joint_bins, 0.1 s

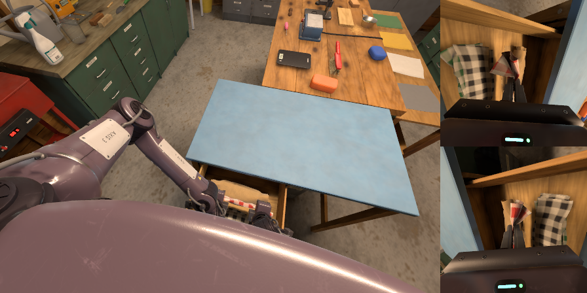R joints 2 36 -78 105 42 -57 -47, 314 -90 861, 51 0 -86, -86 0 -51, 3. L joints 63 18 -134 105 -30 -67 71, 315 77 862, 52 1 -85, 85 0 52, 3. Torso joints 923. Base. Camera 119 18 1619, 50 14 -86, 27 -96 0

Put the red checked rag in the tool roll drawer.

127 126 129 124 123 130 131 0 127 127 125 125 133 131 126 0 128 128 128 128
